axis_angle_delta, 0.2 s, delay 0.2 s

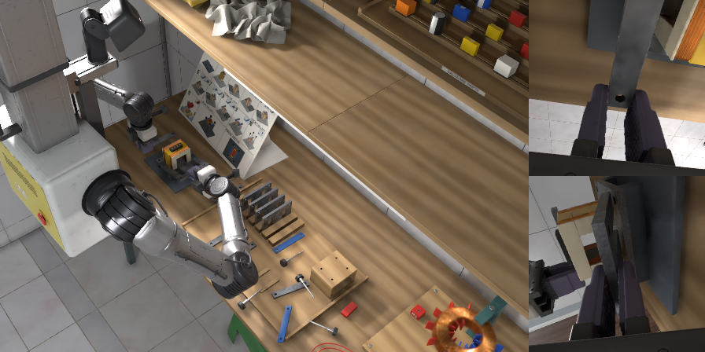R 433 51 64, 5 95 -31, -2 -31 -95, 8. L 360 213 108, 0 0 -100, -5 -100 0, 18. Base. Camera -344 -1048 1544, 47 47 -74, 73 -68 3

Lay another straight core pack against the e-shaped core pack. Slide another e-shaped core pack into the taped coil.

right position: 0.1 -0.1 0.1; rotation: 0.98 -0.15 -0.08 0.2; gripper: 0.0
left position: 0.6 -0.5 -1.4; rotation: -0.13 -0.99 0.05 0.1; gripper: 0.0
base: 0.0 0.0 0.0
